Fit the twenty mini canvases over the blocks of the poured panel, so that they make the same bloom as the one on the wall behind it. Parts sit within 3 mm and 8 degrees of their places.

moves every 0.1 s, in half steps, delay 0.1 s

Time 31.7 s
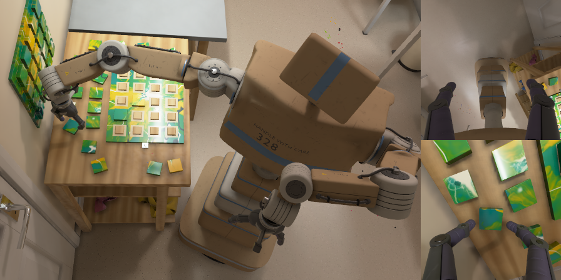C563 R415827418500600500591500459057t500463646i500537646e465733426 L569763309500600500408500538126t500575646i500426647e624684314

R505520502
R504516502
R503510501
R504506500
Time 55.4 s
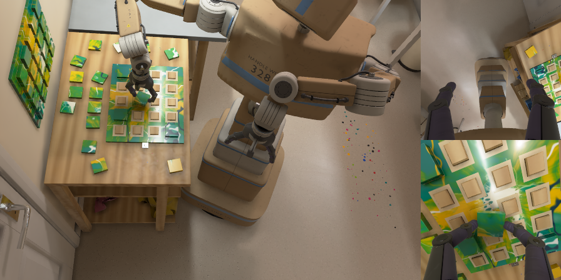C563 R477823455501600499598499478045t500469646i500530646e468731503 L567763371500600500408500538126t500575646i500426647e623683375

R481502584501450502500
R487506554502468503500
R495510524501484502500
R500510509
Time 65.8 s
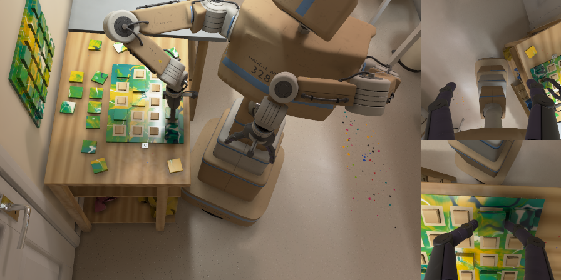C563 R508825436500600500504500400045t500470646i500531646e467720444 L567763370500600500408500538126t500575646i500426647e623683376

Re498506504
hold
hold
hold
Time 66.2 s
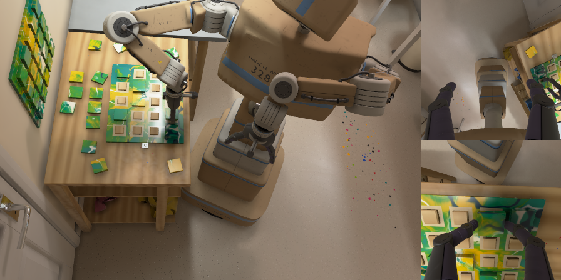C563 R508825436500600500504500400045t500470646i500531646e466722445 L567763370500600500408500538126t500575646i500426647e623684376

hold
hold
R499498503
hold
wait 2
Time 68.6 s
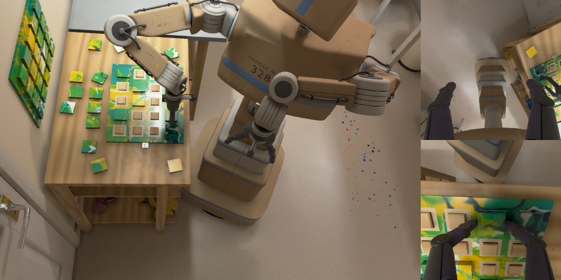C563 R508830436500600500504500400049t500466646i500532646e465728447 L567763370500600500408500538126t500575646i500426647e623684376

R503484501i500505501e499498507
R503470498i500505501e498496513
R506462483i500502501e499492503
R507460459501496502500i500499500e504486479
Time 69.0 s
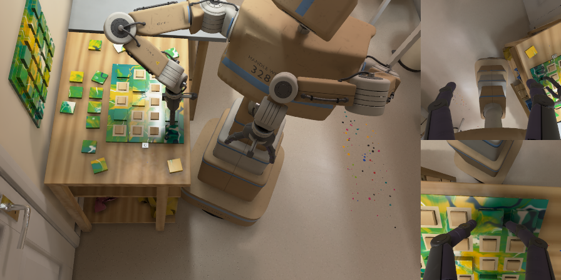C563 R508826435500600500504500400054t500466646i500536647e465728449 L567763370500600500408500538126t500575646i500426647e623684376

R511474422501490502500e520484445
R513490389500486500500e531484425
R516496369500484500500
R518496361500484500500
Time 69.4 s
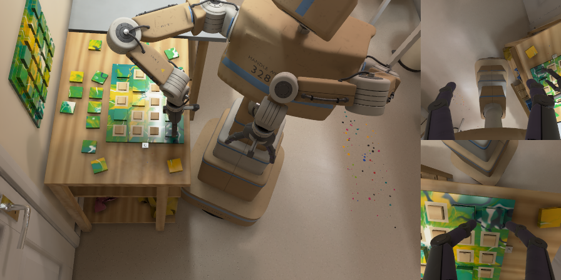C563 R510822412500600500513500401053t500466646i500535647e471724434 L567763370500600500408500538126t500575646i500426647e623683376

R518498366500484500500
R516498378498484501500
R512504411498488501500
R506512446497494499500e530504467
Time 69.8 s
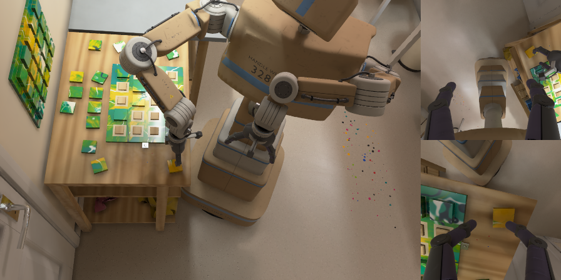C563 R513823387500600501524501403053t500466646i500535647e483724420 L568763370500600500408500538126t500575646i500426647e623683376

R502518476e515510482
R501516493
R501508502
R501500502498500501500
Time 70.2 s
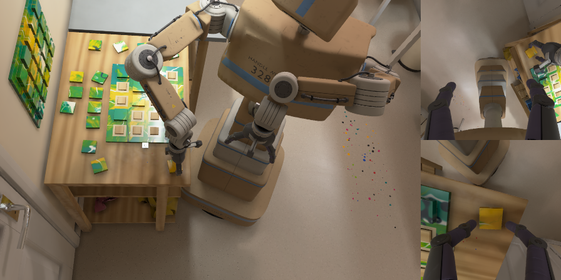C563 R513827384501600500525500403053t500466646i500535647e485726418 L567763370500600500408500538126t500575646i500426647e623683376

hold
hold
R504508502t500498500i500501500
R504518502
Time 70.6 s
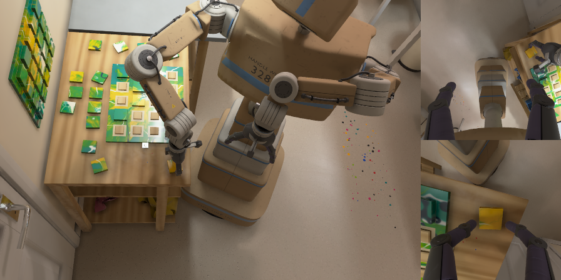C563 R513827384500600500525500403053t500465646i500535647e485726418 L567763370500600500408500538126t500575646i500426647e623683376

R501520502t500498500
R501518502
R502512503
R504506502
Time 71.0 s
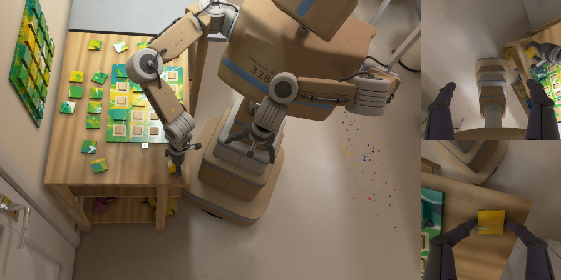C563 R513832384500600500525500403056t500463646i500536647e485729417 L567763370500600500408500538126t500575646i500426647e623684376

hold
hold
hold
Rt500512500i500488500
hold
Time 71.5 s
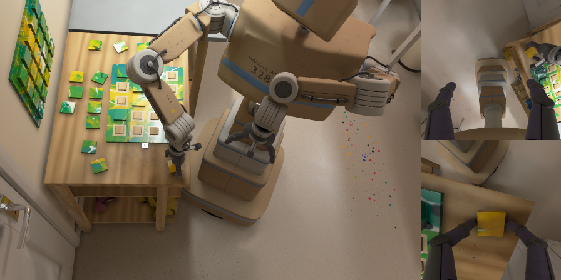C563 R513832384500600500525500403051t500466646i500533647e485730417 L567763370500600500408500538126t500575646i500426647e623684376

Rt500505500i500496500
Rt500502499i500493498
Rt500506498i500486496
Rt500510497i500483495
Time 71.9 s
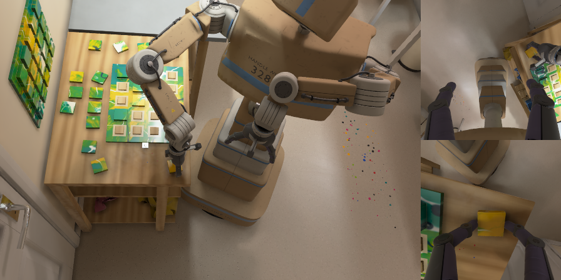C563 R513832384500600500525500403046t500468646i500531647e485730417 L567763370500600500408500538126t500575646i500426647e623684376

Ri500485496
Rt500513497i500483496
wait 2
R501480502
R500464504501498502500
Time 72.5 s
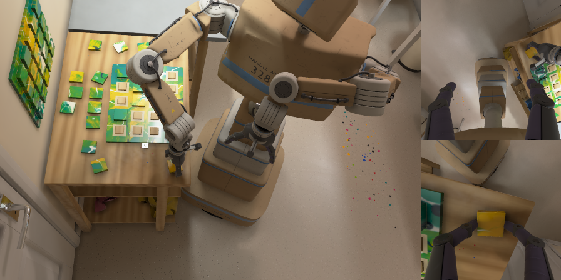C563 R513832384500600500525500403045t500469646i500530646e485730417 L567763370500600500408500538126t500575646i500426647e623684376

R492458514501492502500
R482458529500484500500
R458468556500470500500
R438480577500456500500e444474571
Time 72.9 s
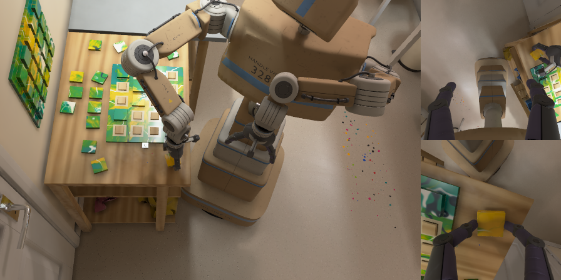C563 R508823390500600500537500407045t500469646i500530647e479723424 L568763370500600500408500538126t500575646i500426647e623684376

R428488591500446500500e438488590
R423494596501444502500e441502602
R425498595503444501500e447520613
R422496597503442501500
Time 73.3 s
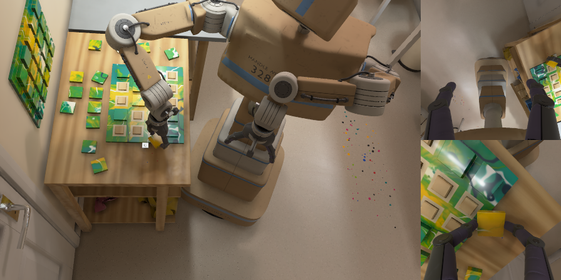C563 R493822407500600499567500425045t500469646i500530647e468722440 L567763371500600500408500538126t500575646i500426647e623683376

R420496598501442502500
R423498596501444502500
R423498599501442502500
R422496597501442502500
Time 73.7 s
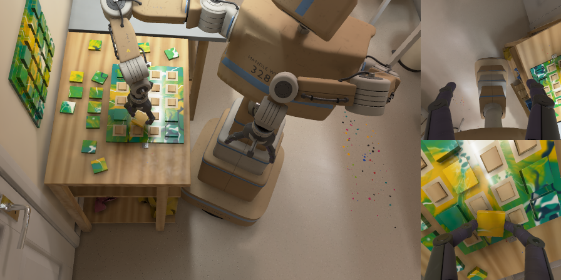C563 R474822431500600499593500464045t500469646i500530647e461726475 L567763370500600500408500538126t500575646i500426647e623684376

R424496593501444502500
R432498587501450502500
R450502563501462502500
R470506540502476503500
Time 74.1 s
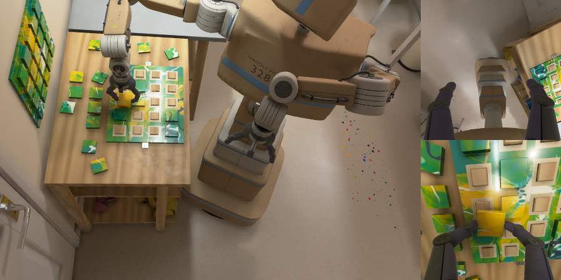C563 R460822447501600499600499496045t500469646i500530647e464729493 L567763370500600500408500538126t500575646i500426647e623684376

R487510517502488503500
R498510505
R503504501
hold
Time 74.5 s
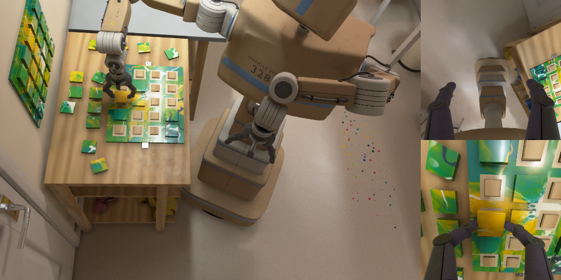C563 R458825450499600500600501504045t500469646i500530647e466731497 L567763370500600500408500538126t500575646i500426647e623684376

hold
hold
R502506499
R502514499
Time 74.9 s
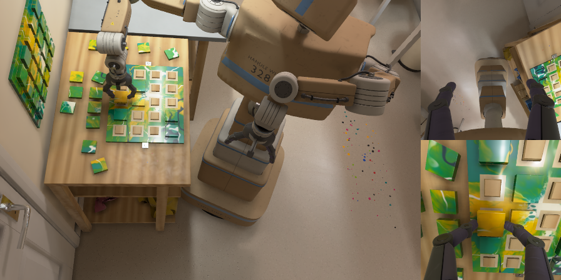C563 R458825450499600500600501504045t500469646i500530647e466731497 L567763370500600500408500538126t500575646i500426647e623684376

R503516501
R503514501
R503508501
R503502501
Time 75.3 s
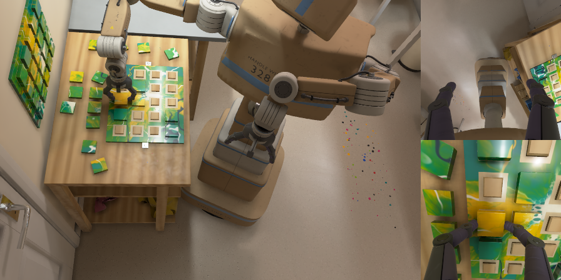C563 R457829450499600500600501504045t500469646i500530647e465730495 L567763370500600500408500538126t500575646i500426647e623684376

R503500501
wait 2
Rt500509498i500487497
R503496501500500500500t500503499i500495499
Rt500499500i500501500
Rt500497500i500503500
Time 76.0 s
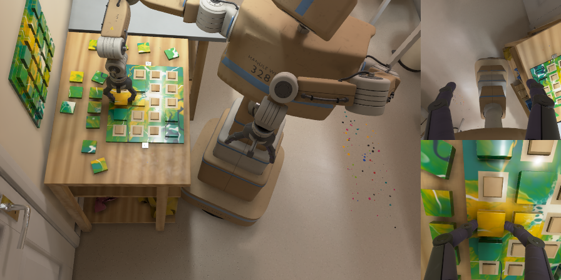C563 R458830450500600500600500504045t500469646i500530647e465730494 L567763370500600500408500538126t500575646i500426647e623684376

Rt500497500i500503500
R504498502500500500500i500503500
Ri500503500
Ri500504500
R503494501
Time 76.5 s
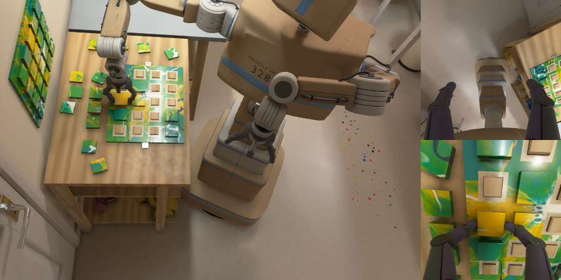C563 R457830450500600500600500504049t500465646i500531646e465730494 L567763370500600500408500538126t500575646i500426647e623684376

R503482501i500505501
R501468502i500505501
R489462509i500502500
R473464517i500499500
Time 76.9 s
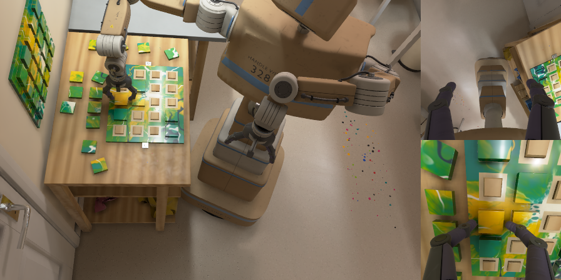C563 R457827450500600500600500504054t500465646i500536647e465730496 L567763370500600500408500538126t500575646i500426647e623684376

R448476530
R427490541500502500500
R409496551
R403496552501502502500
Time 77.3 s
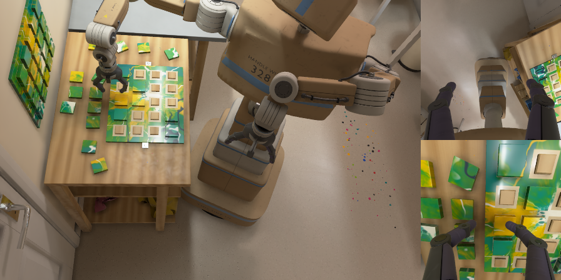C563 R444822457501600500600499503053t500465646i500535647e467731500 L567763370500600500408500538126t500575646i500426647e623684376

R404496554501502502500
R403496552501502502500
R406496553
R418498546502502503500
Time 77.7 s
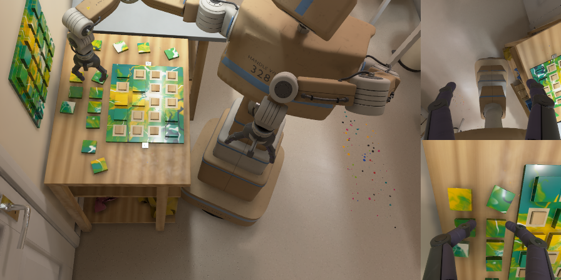C563 R423822468501600499600499502053t500465646i500535647e464730492 L567763370500600500408500538126t500575646i500426647e623684375

R437504535
R461510520
R483514510
R498514504
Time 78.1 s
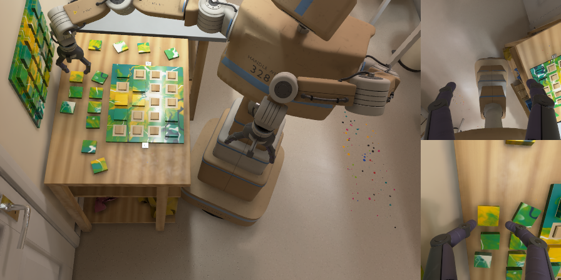C563 R411824475501600500600499501053t500465646i500535647e462732481 L567763370500600500408500538126t500575646i500426647e623684375

R505508502
hold
hold
hold
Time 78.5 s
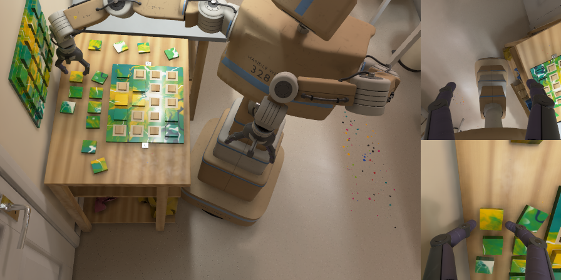C563 R410826475500600500600500501053t500465646i500535647e462733480 L567763370500600500408500538126t500575646i500426647e623683375

hold
hold
R505494502
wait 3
R504506500500502500500t500498500i500502500
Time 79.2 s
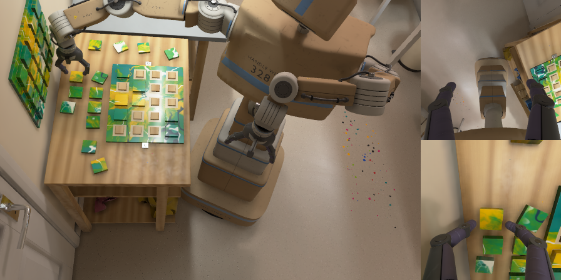C563 R410826475500600500600500501053t500465646i500535647e462733480 L567763370500600500408500538126t500575646i500426647e623684375

R507518501
R507520501
R507516501
R504510500
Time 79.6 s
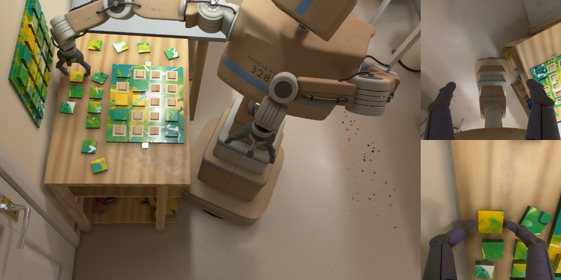C563 R411830475500600500600500500056t500463646i500536647e462735479 L567763370500600500408500538126t500575646i500426647e623684375

R504504500
hold
hold
hold
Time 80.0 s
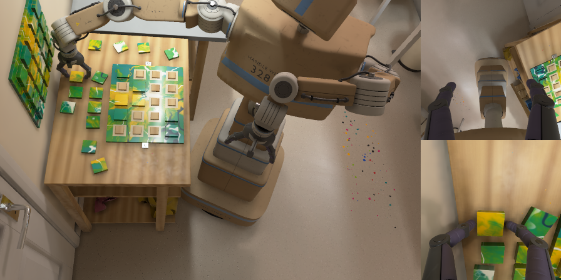C563 R411832475500600500600500500056t500463646i500536647e462736479 L567763370500600500408500538126t500575646i500426647e623684375

Rt500512500i500488500
hold
R505496502t500505500i500496500
Rt500502499i500493498
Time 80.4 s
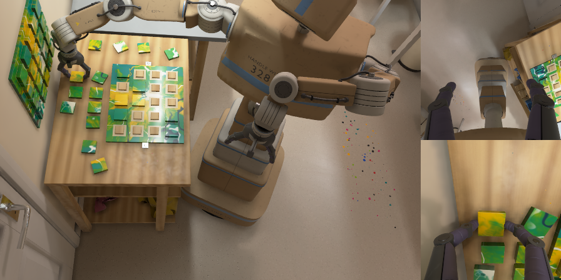C563 R411832475500600500600500500047t500469647i500532647e462736479 L567763370500600500408500538126t500575646i500426647e623684375

Rt500507497i500486496
Rt500510497i500483495
Rt500511497
Rt500512497i500483496
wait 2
R505478502
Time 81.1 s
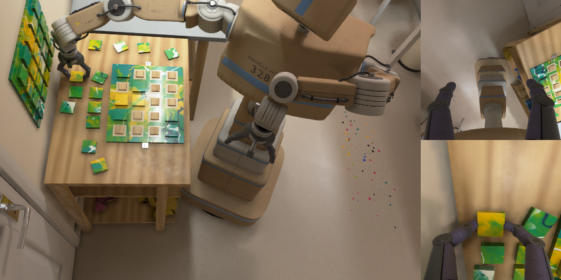C563 R411832475500600500600500500045t500469646i500530646e462736479 L567763370500600500408500538126t500575646i500426647e623684375

R507462501498502501500
R520456491498510501500
R538456481500522500500
R566468463502542499500
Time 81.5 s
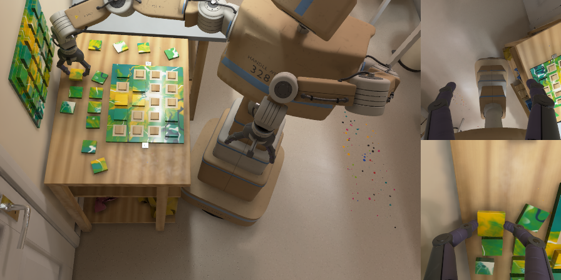C563 R412827474499600499600501497045t500469646i500530646e462732483 L567763370500600500408500538126t500575646i500426647e623683375

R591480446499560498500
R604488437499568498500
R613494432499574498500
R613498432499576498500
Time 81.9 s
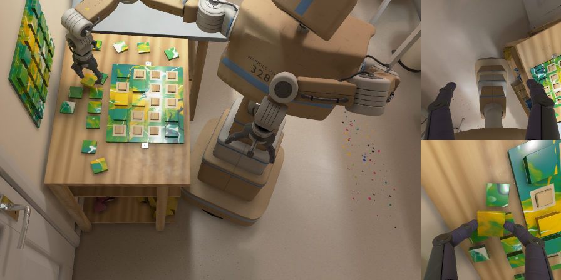C563 R429822463499600500591501459045t500469646i500530646e465729496 L567763370500600500408500538126t500575646i500426647e623684375

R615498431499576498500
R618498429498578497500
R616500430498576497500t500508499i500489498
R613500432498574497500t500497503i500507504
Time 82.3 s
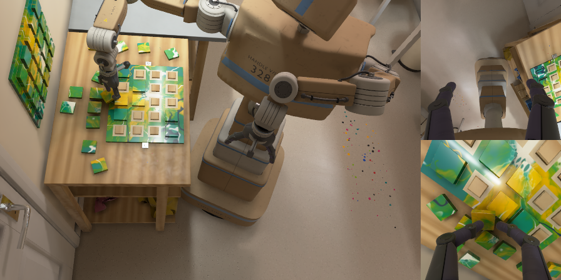C563 R452822449498600500555501417019t500480643i500516643e465729495 L567763370500600500408500538126t500575646i500426647e623684376

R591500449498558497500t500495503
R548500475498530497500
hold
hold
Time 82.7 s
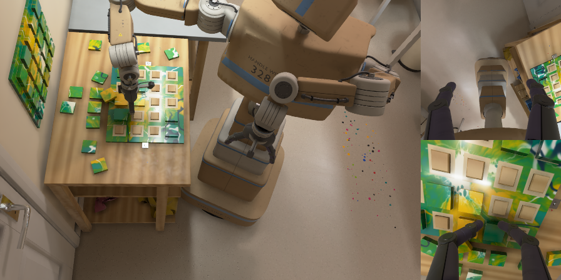C563 R469822438498600500518500402027t500477646i500521647e462730485 L567763370500600500408500538126t500575646i500426647e623684376

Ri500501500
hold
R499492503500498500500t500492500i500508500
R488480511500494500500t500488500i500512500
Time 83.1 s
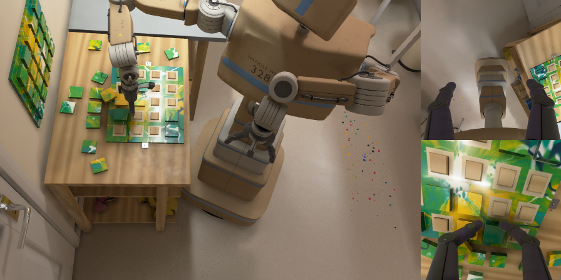C563 R469822438500600499518500402030t500476646i500523647e462730486 L567763370500600500408500538126t500575646i500426647e623684376

R471472521500486500500
R447480537500474500500
R427492550501466502500
R420496557503462501500
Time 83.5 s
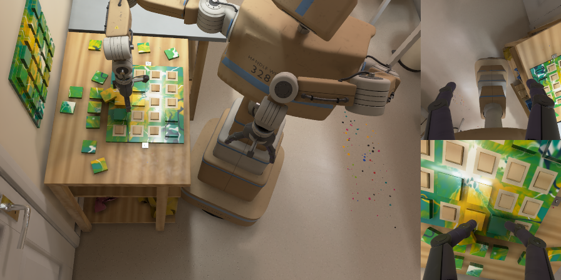C563 R460818444500600499532499405052t500465646i500534647e465729494 L567763370500600500408500538126t500575646i500426647e623684376

R426498551502466499500
R447500537500474500500
R469504522501484502500
R489504509
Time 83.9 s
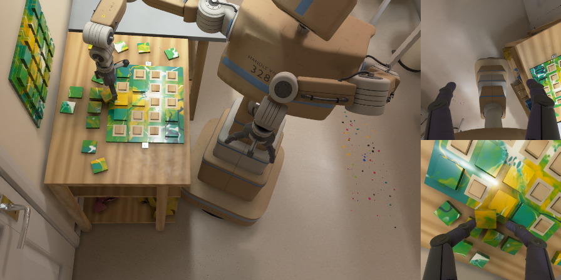C563 R447819452501600500550499414053t500465646i500534647e466729497 L567763370500600500408500538126t500575646i500426647e623684376

R499504503501498502500
hold
hold
hold
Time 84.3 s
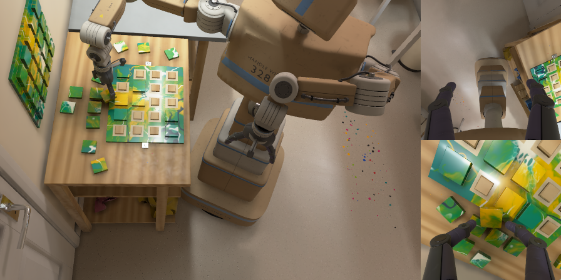C563 R445820454500600500553500415053t500465646i500534647e466729497 L567763370500600500408500538126t500575646i500426647e623684376

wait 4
R496508500502498483500t500498500i500502500
R490520499503498469500
R495522498502498478500t500499500
R503520501501498493500
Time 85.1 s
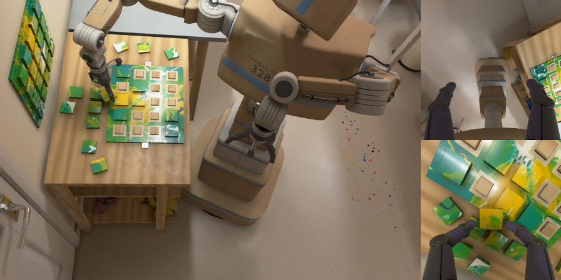C563 R443823453514599502553494416056t500463646i500536647e463730489 L567763370500600500408500538126t500575646i500426647e623684376

R506516503
R506512503
R505508502
R504504500
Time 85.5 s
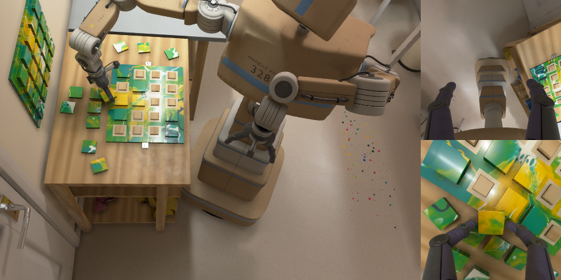C563 R444827453515599502554493416056t500463646i500536647e463731488 L568763370500600500408500538126t500575646i500426647e623683376

R503500501
hold
hold
hold
Rt500512500i500488500
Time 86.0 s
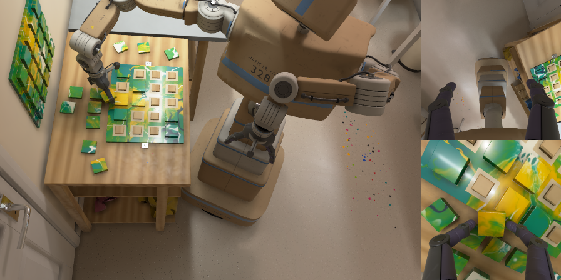C563 R444828453515599502554493416056t500463646i500536647e463731488 L567763370500600500408500538126t500575646i500426647e623684376

hold
Rt500504500i500496500
Rt500502499i500493498
Rt500506498i500487496
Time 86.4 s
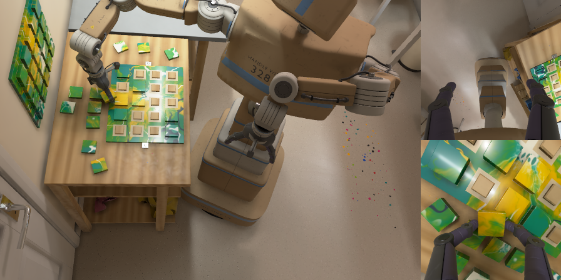C563 R444828453515599502554493416046t500469647i500532648e463731488 L567763370500600500408500538126t500575646i500426647e623684376

Rt500510497i500483495
Rt500511497i500485496
Rt500513497i500484496
hold
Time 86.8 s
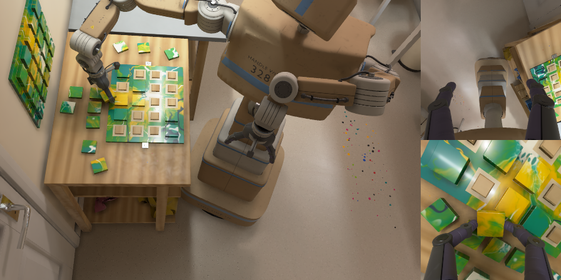C563 R444828453515599502554493416045t500469646i500530646e463731488 L567763370500600500408500538126t500575646i500426647e623684376

Ri500483496
hold
R503488501
R503472501
R511466496499506503500
R527472487500512504500
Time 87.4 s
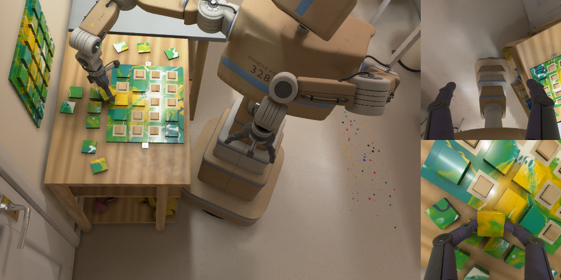C563 R444825453515599502553493416045t500469646i500530646e463730489 L567763370500600500408500538126t500575646i500426647e623684376

R554484470499524507500
R583492448500540512500
R602496440501548513500
R609496434501552513500
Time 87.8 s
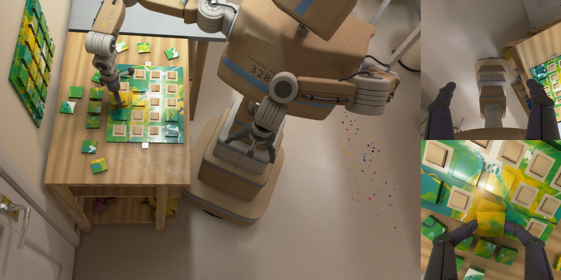C563 R457823445508600500534497406045t500469646i500530646e464729492 L567763370500600500408500538126t500575646i500426647e623684376

R595498444501546511500
R566504463501532506500e488502442
R537510479501520502500
R515510494
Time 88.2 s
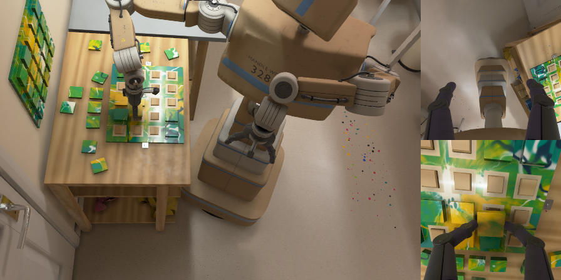C563 R474823434500600500507500400045t500469646i500530646e462731481 L567763370500600500408500538126t500575646i500426647e623684376

R507508501500502500500
hold
hold
hold
R501506502
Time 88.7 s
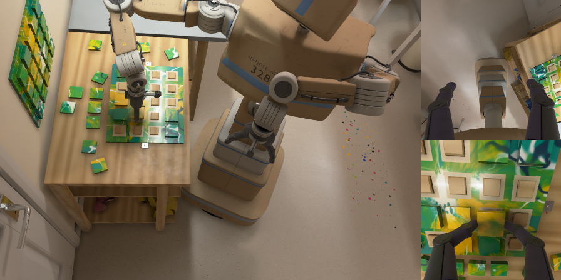C563 R475825434500600500504500400045t500469646i500530646e461731479 L567763370500600500408500538126t500575646i500426647e623684376

R502514503
R504516502
R503512501
R503508501
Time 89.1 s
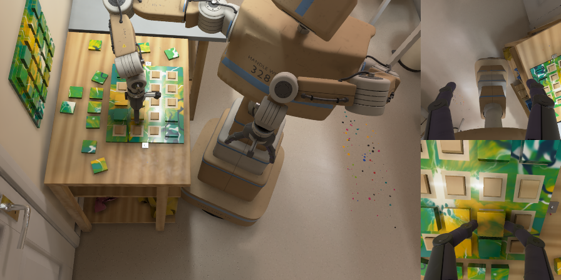C563 R475828434500600500504500400045t500469646i500530646e461732478 L567763370500600500408500538126t500575646i500426647e623684376

R503504501
hold
hold
hold
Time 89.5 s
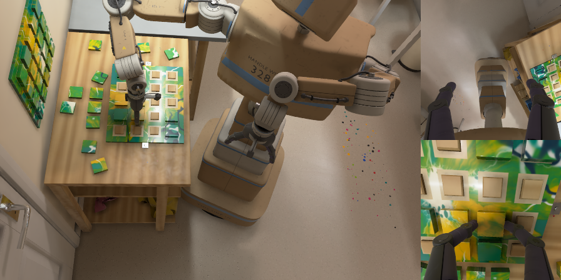C563 R475830434500600500504500400045t500469646i500530646e461732478 L567763370500600500408500538126t500575646i500426647e623684376

Rt500506499i500491499
Rt500499500i500499500
Rt500498500i500502500
Rt500497500i500503500
hold
